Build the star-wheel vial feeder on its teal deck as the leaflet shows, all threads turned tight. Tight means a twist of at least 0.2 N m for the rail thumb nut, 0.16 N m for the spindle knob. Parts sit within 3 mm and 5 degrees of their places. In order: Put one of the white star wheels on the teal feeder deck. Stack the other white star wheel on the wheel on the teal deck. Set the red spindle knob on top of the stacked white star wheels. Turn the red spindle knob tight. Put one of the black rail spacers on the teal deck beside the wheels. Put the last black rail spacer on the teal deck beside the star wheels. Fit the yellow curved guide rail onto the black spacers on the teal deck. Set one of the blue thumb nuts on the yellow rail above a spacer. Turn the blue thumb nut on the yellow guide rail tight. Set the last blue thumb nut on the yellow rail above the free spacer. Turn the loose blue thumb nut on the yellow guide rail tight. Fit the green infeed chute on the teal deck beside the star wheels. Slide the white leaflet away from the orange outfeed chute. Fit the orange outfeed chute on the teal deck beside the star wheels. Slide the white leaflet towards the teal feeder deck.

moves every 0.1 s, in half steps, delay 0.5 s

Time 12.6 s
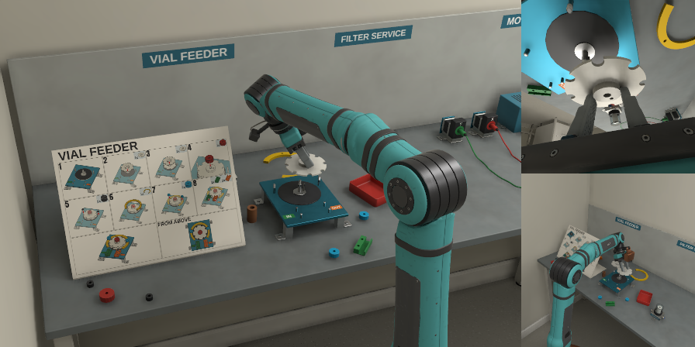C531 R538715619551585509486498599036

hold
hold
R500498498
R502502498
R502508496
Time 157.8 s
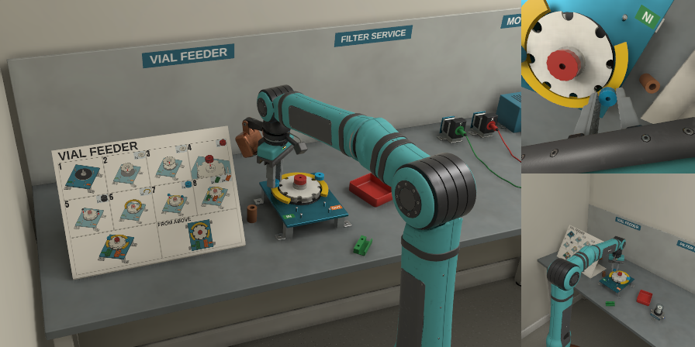C531 R516728613500600500450500414024

R501500496500638500500
R501498496500638500500
R500498496500638500500
R501498496500636500500
R500498496500636500500
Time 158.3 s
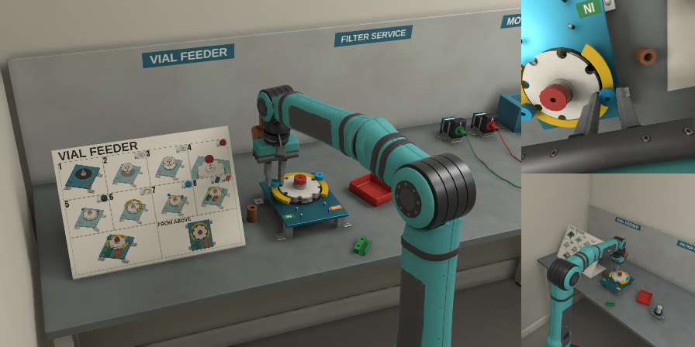C531 R516728613500600500403500474024

R501498494500636500500
R502498496500638500500
R501498496500638500500
R500498496500638500500
R501498496500636500500
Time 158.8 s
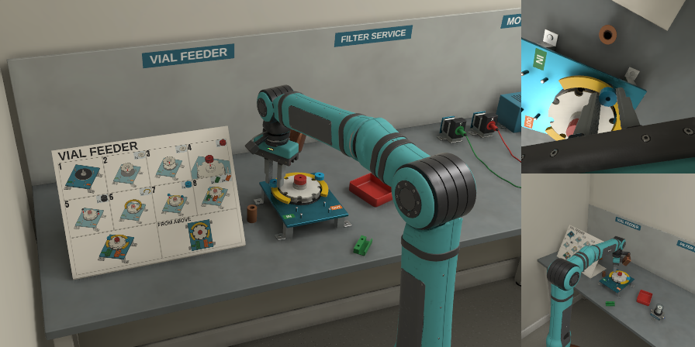C531 R516728613500600500421500562024

R500498496500636500500
R500498496500632500500
R501498496500608500500
R500498496500580500510
R500498497500546500508
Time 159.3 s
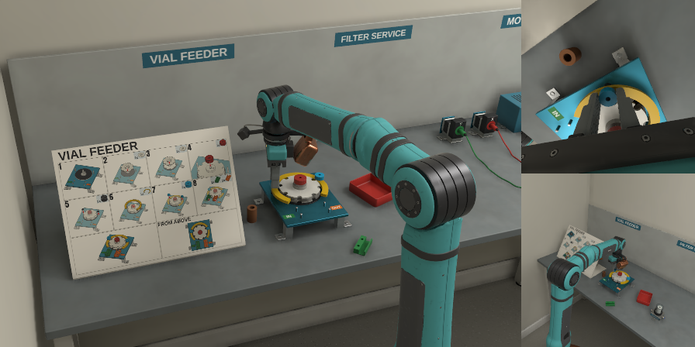C531 R516728613500600500503500600024

hold
hold
hold
hold
R500498497500454500500
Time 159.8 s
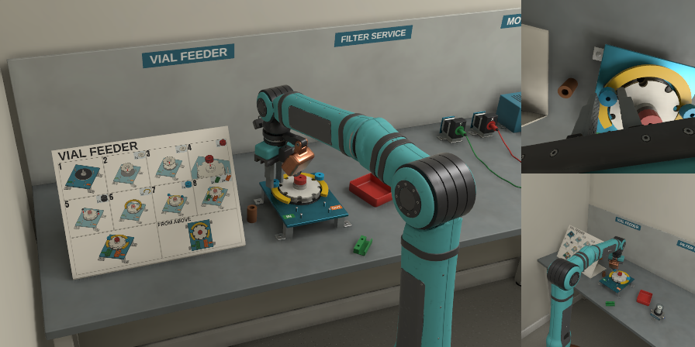C531 R516728612500600500571500570034

R500498497500408500500
R500498497500370500500
R500496497500356500500
R501496497500350500500
R501496498500348500500
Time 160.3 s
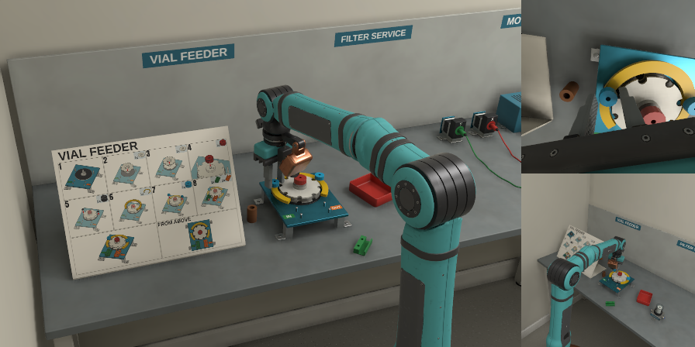C531 R516728612500600500575500566032

R502498498500348500500
R500498498500350500500
R501498498500350500500
R499498497500350500500
R500496497500350500500
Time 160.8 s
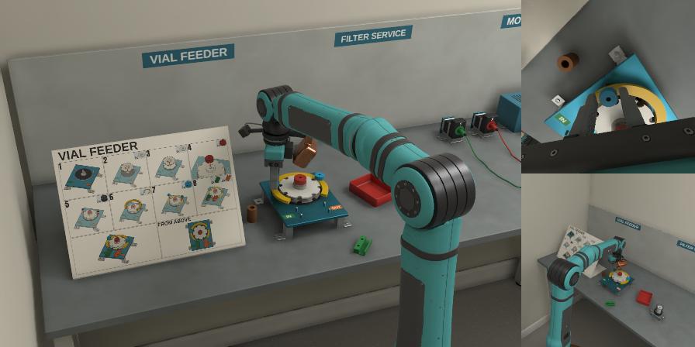C531 R516728612501600500498500600032

R500496497501348502500
R501496497501348502500
R502498498500348502500
R502498498500350500500
R500498498500350500500
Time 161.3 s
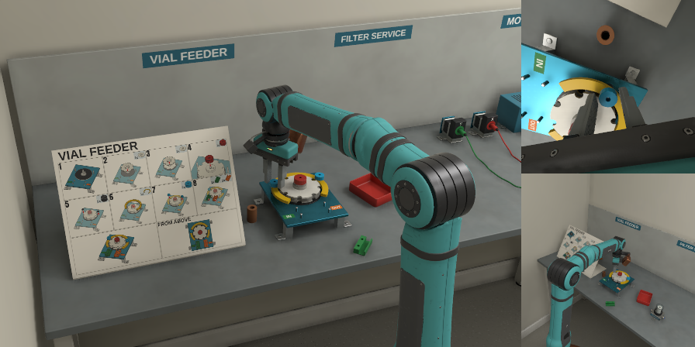C531 R516729612501600500413501550032

R501498498500350500500
R500496497500350500500
R500496497500356500500
R501496497500386500500
R501498497500422500482
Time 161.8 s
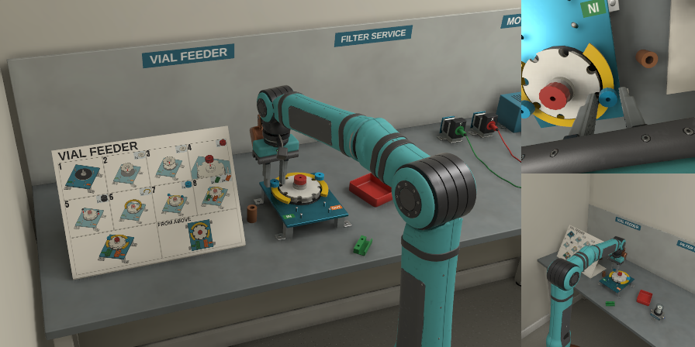C531 R516728612500600500413500451032

R502498498500458500500
hold
hold
hold
hold
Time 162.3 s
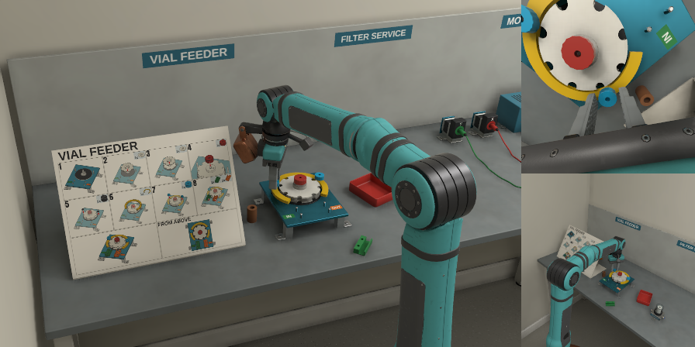C531 R516728612500600500488500401032

hold
hold
hold
hold
R500498496500544500500
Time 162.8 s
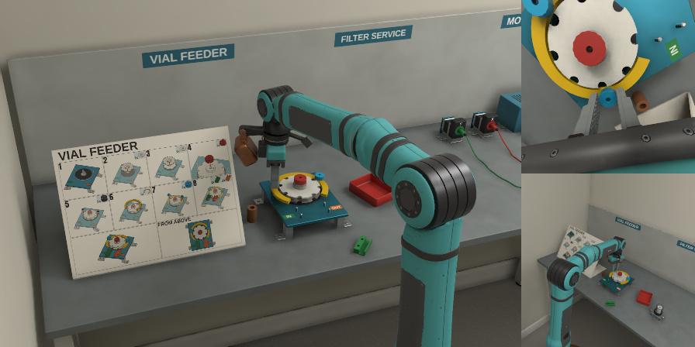C531 R516728613500600500500500400025

R500498496500586500500
R500498496500624500500
R499498496500636500500
R501498496500642500500
R501498497500642500500
R500498497500642500500
R500498497500642500500
R499498497500642500500
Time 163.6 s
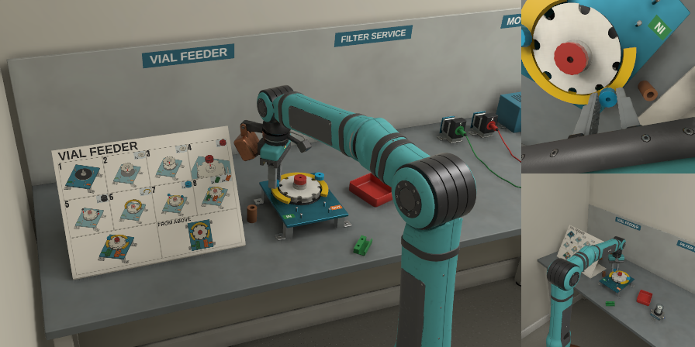C531 R516728612500600500458500409025

R501498496500642500500
R500498496500642500500
R502498496500642500500
R501498497500642500500
R501498497500642500500
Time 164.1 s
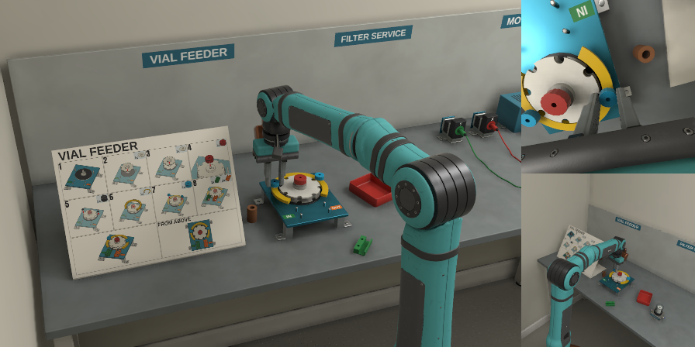C531 R516728612500600500401500483025

R502498496500642500500
R501498496500642500500
R502498496500642500500
R501498496500642500500
R502498496500642498500
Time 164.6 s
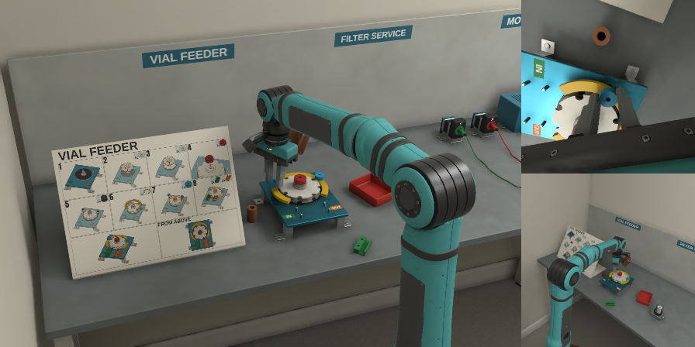C531 R516729612500600500430500571025

R502498496500638498500
R501498496499614498500
R502498495500582500510
R502498496500546500508
R502498496500522500500
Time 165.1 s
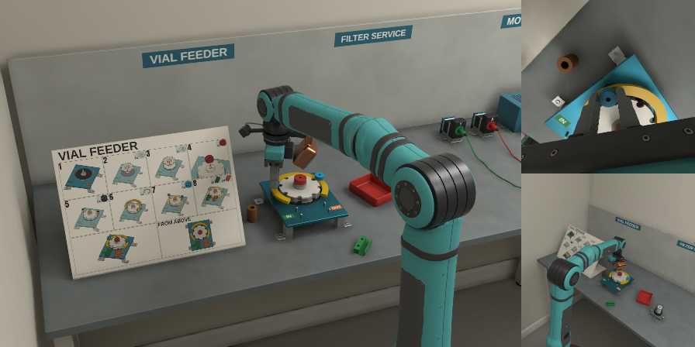C531 R516729613500600500519500598025

hold
hold
hold
hold
R500496497500454500500
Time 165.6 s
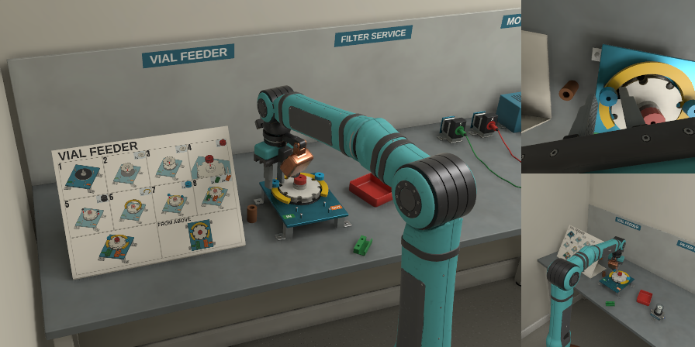C531 R516729612500600500574500567033

R500496497500408500500
R500496497500370500500
R500498497500354500500
R501498497500350500500
R501498498500350500500
R502498498500350500500
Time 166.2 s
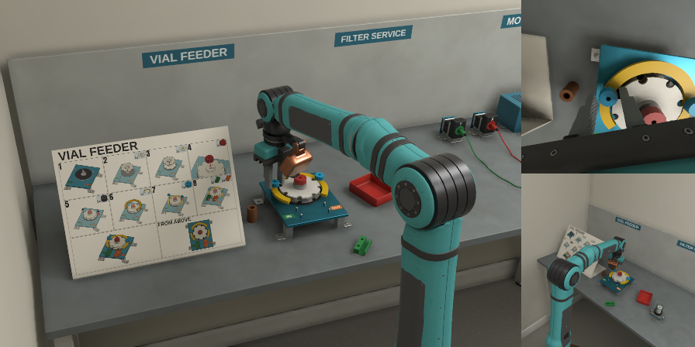C531 R516729612500600500573500568033

R500496498502350500500
R501496498502348501500
R501496498502348501500
R500498497500348500500
R500498497500350500500
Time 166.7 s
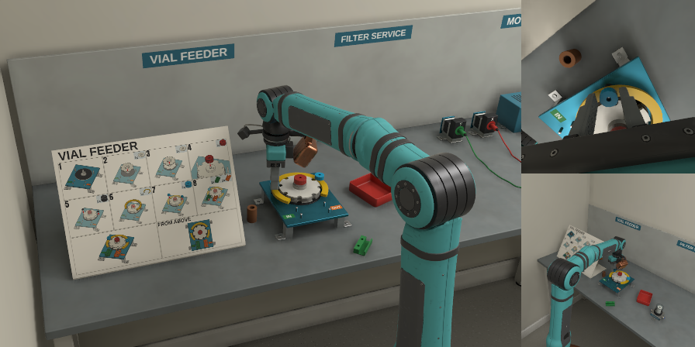C531 R516729612500600499488501599033

R501498497500350500500
R502498498500350500500
R502496498500350500500
R500498498500350500500
R499496497499348502500
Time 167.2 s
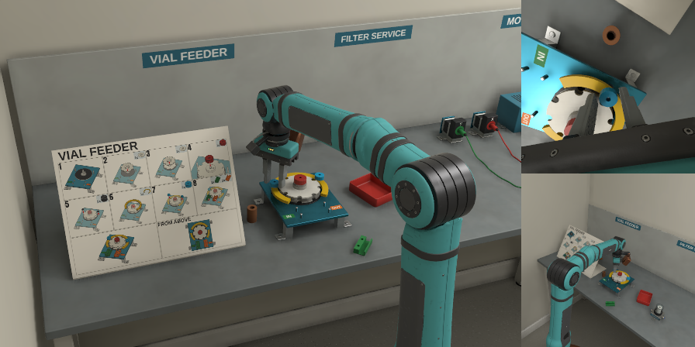C531 R516729612500600500409500541033

R499498497499348502500
R500498497501356501500
R501498497501386502500
R501496497500422500482
R502496498500458500500
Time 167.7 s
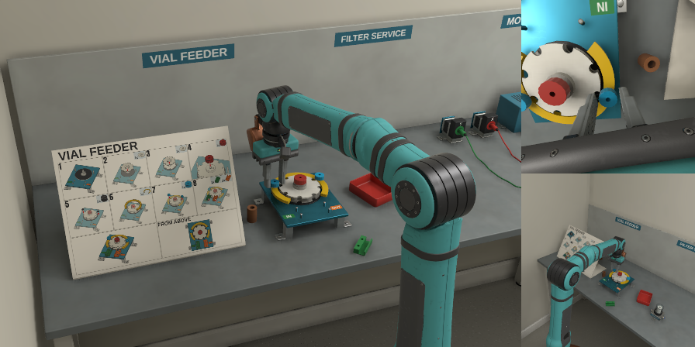C531 R516729612501600500418501443033

hold
hold
hold
hold
R500498496500544500500
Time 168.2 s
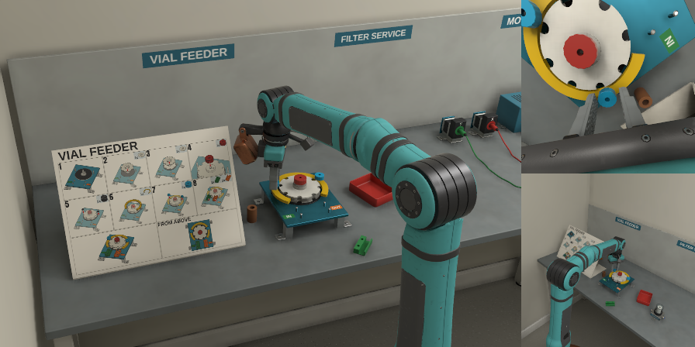C531 R516729612500600500492500400027

R500498496500588500500
R500498496500624500500
R499498496500638500500
R501498496500642500500
R501498497500644500500
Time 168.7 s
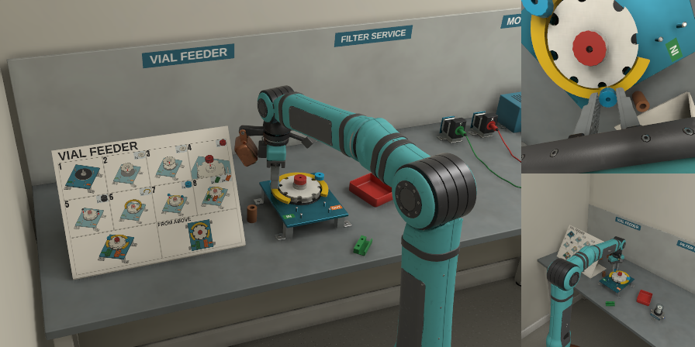C531 R516729613500600500501500400024

R500498497500646500500
R500498497500646500500
R500498496500644500500
R501498496500642500500
R500498496500642500500
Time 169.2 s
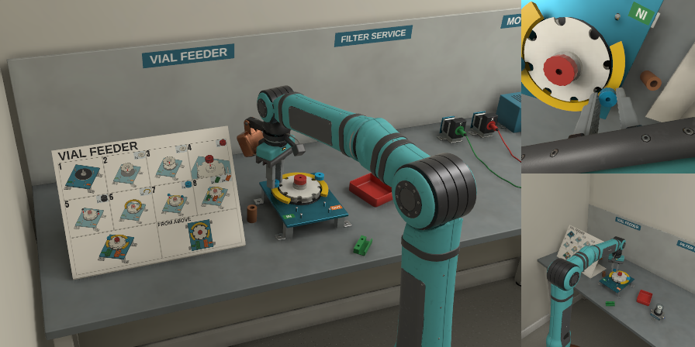C531 R516729612500600500435500424024

R501498496500642500500
R501498496500642500500
R501498497500642500500
R502498496500642500500
R501498496500642500500
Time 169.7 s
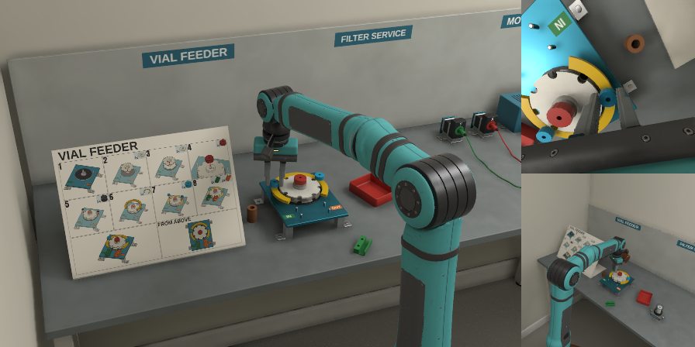C531 R516729612500600500401500512024

R502498496500642500500
R501498496498642499500
R500498496498642500500
R502498496498638500500
R501498496500614500500
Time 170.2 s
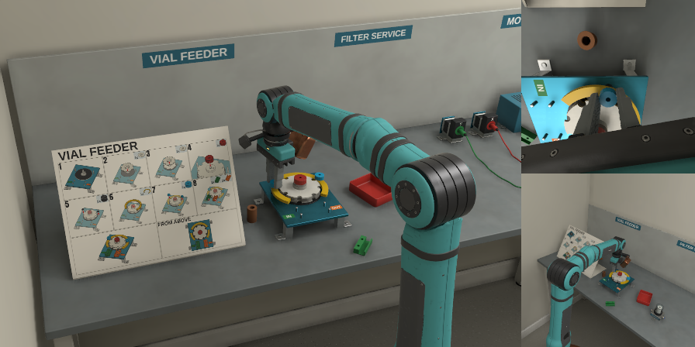C531 R516729612500600500454500589024

R502496495500582500510
R502496496500546500509
hold
R500498497
hold
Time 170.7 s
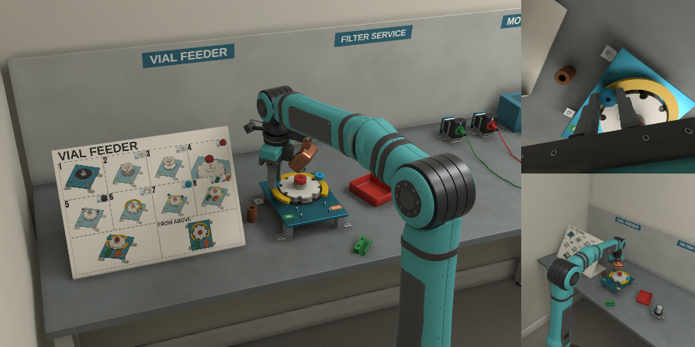C531 R516729613500600500547500588024

R500498497
R500498497500500500500
hold
hold
hold
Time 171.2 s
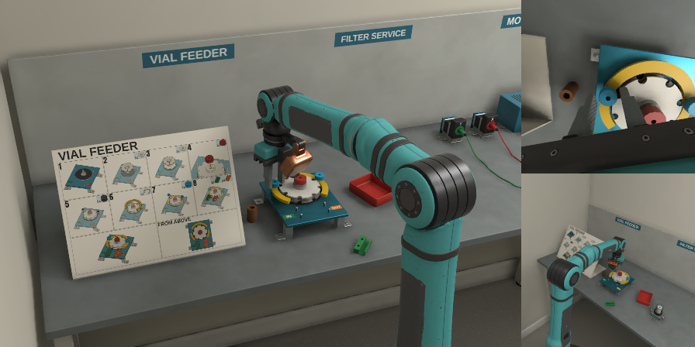C531 R516729612500600500575500566034

hold
R501496498500454500500
R501496498500410500500
R501496499500370500500
R500498497500356500500
R501498497500350500500
R501498498500348500500
R500498498500348500500
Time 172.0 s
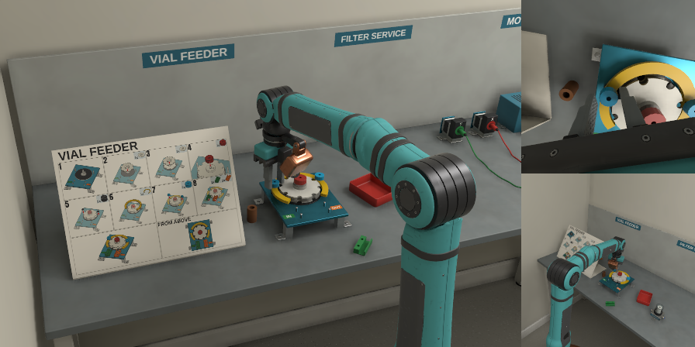C531 R516729612500600500569500573033

R500498498500350500500
R501498498500350500500
R502496497502350501500
R500496497501348501500
R500496497501348502500
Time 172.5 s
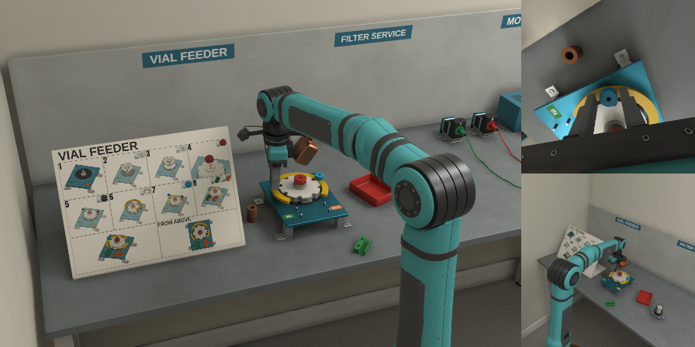C531 R516729612500600500478501598033

R499498498500348500500
R500498498500350500500
R500498498500350500500
R501496496500350500500
R502496496500348500500
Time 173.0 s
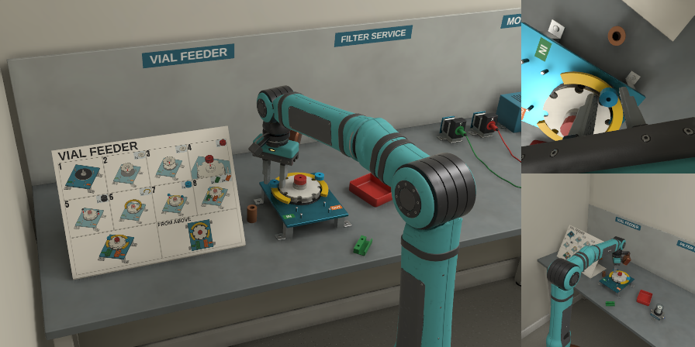C531 R516729612500600500405500532033

R502496497500348500500
R501498499500356500500
R502498499501386502500
R499498498501422502482
hold
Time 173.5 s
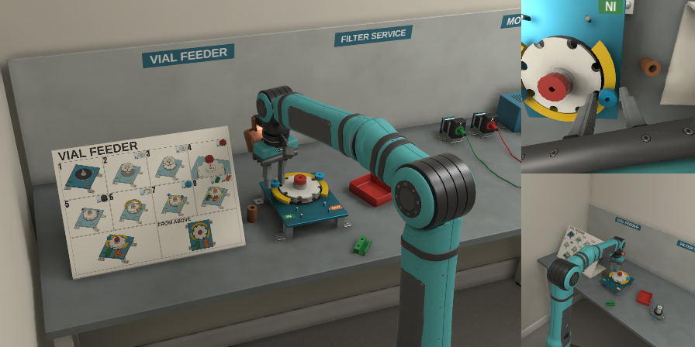C531 R516729612500600500424500435033

R500496496498482500500
hold
hold
R500498496500500500500
hold
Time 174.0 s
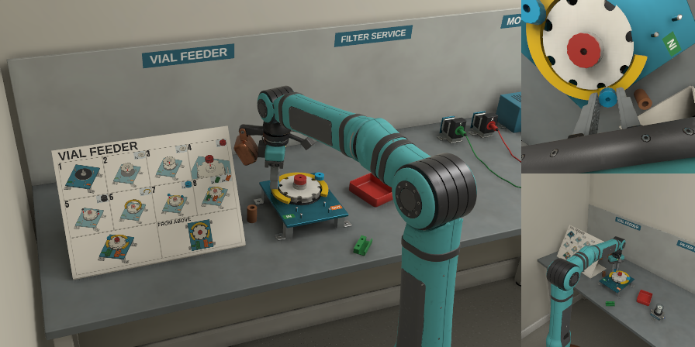C531 R516729613500600501495501400025

hold
R500498496500508500500
R500498496500544500500
R500498496500586500500
R500498496500620500500
R499498496500636500500
R501498496500642500500
R501498497502644499500
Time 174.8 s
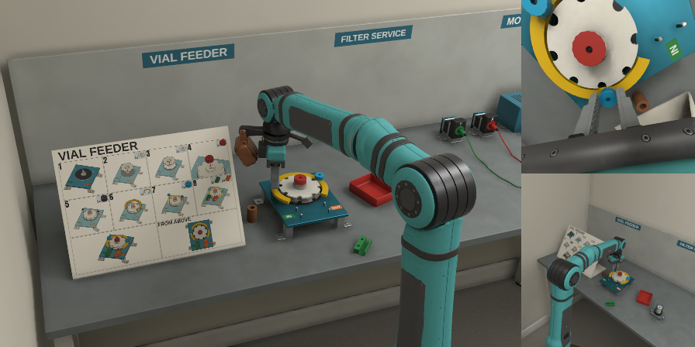C531 R516729613500600500500500400024

R500498497502644499500
R500498497501644498500
R500498496501642498500
R501498496501642498500
R500498496500642498500
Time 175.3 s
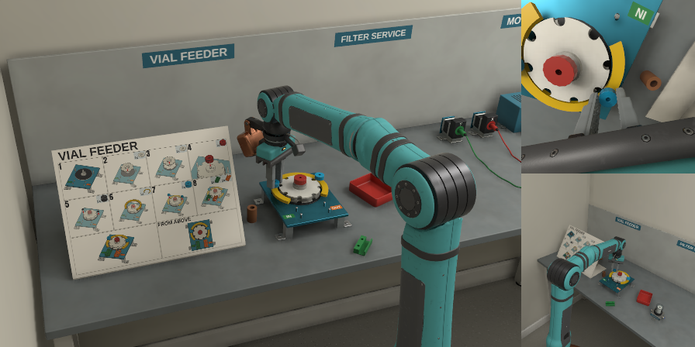C531 R516729612500600500434500425024

R502498496500642500500
R501498497500642500500
R501498497499642498500
R502498496499642498500
R501498496498642499500
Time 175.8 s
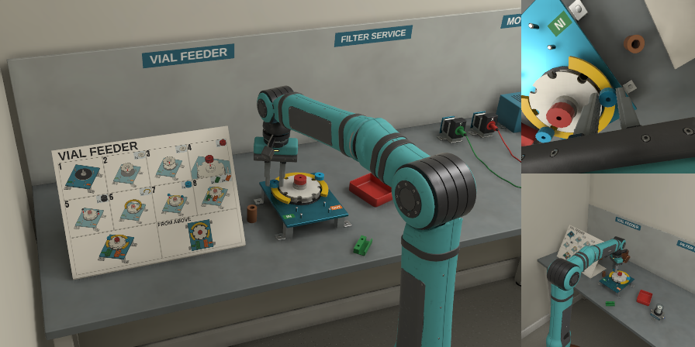C531 R516729612500600500401500512024

R502498496498642499500
R501498496498642499500
R500498496498642500500
R502498496498638500500
R501498496498612501500
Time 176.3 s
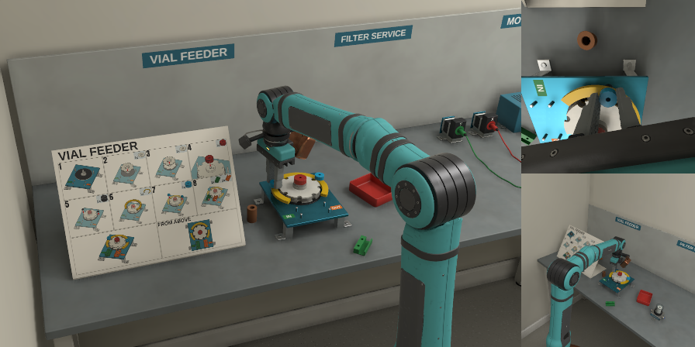C531 R516729612500600500454500589024

R502498495498582501510
R502496496498546501508
hold
R500496497500508500500
R500498497
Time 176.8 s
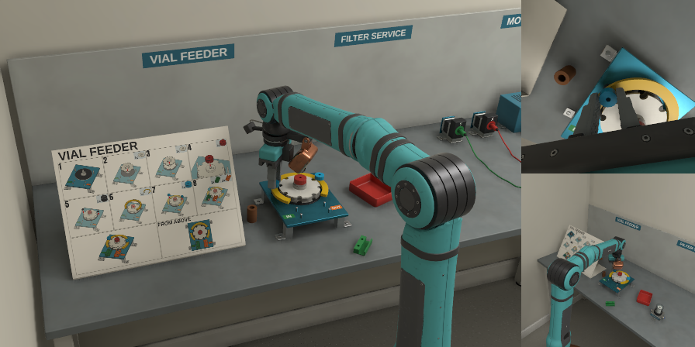C531 R516729613500600500547500589024

hold
hold
R500498497500454500500
R500498497500408500500
R501498499500368500500
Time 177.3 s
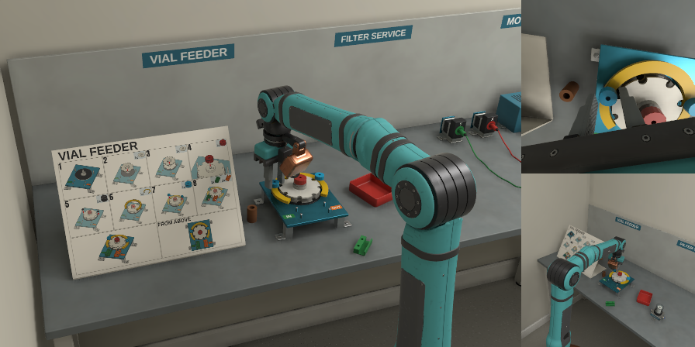C531 R516729612500600500575501566032

R502496499500354500500
R501496497500350500500
R499496498500350500500
R500498498500350500500
R500498498502350500500
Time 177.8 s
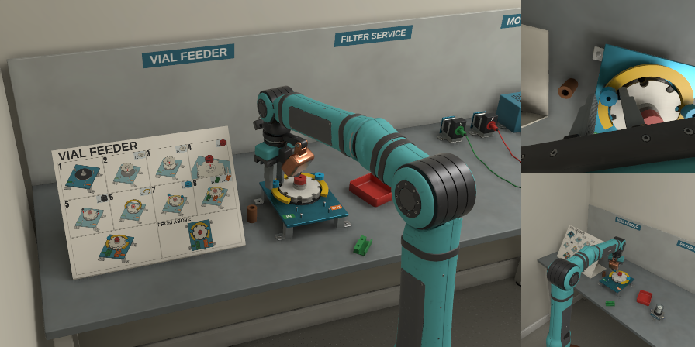C531 R516729612500600500563500578032

R501498496502350501500
R502498497502348501500
R500498497500348500500
R500498497500348500500
R499496498500350500500
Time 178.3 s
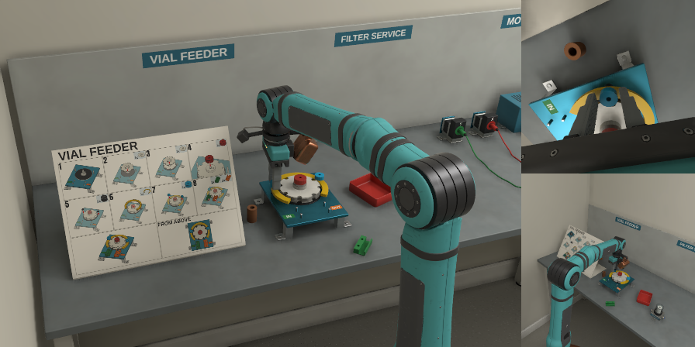C531 R516729612500600499468501595032

R502496498500350500500
R502496498500350502500
R500498498500350502500
R501498498499350502500
R499498497502348501500
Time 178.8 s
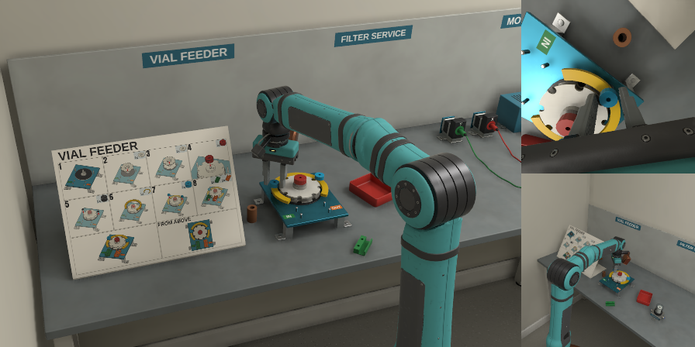C531 R516729612501600500402501521032

R500498497501356501500
R501496497500386500500
R501496497500422500482
R500496498500458500500
R500498496
